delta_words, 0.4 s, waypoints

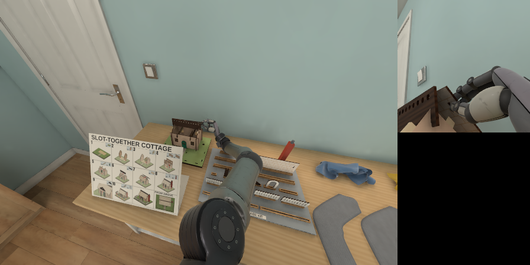R 24 469 639, -95 -7 31, 26 -73 63, 0, tips 13 34 104, 19 45 105, 6 44 105, -8 36 47. Base. Head -75 40. Camera 631, 0 64 76, 100 0 0

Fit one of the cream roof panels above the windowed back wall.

R down 4 away 1 tipleft 1t502527486i498488495m498487492r500500500 E501500
